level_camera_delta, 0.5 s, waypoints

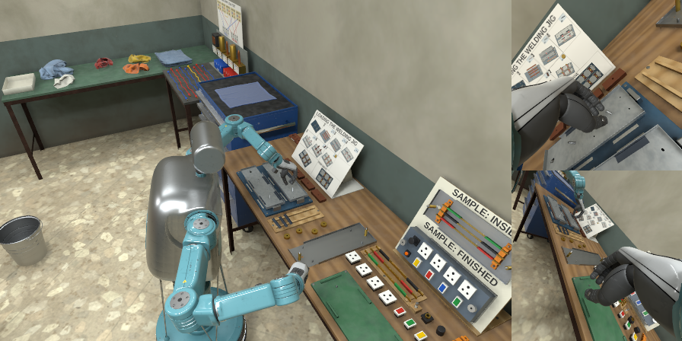R 102 1007 790, 12 97 23, 43 -26 87, 22, tips 15 29 124, 22 65 125, 4 65 125. L 121 1106 1472, 0 100 0, -92 1 -39, 10, tips 15 -34 124, 21 -60 125, 4 -59 126. Base. Camera 1198, -2 57 82, 100 4 0

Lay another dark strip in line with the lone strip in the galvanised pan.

R500500500500500500501t500500500i500500500m500500500 L491527336500500500500t500500500i500500500m500500500 B500500500
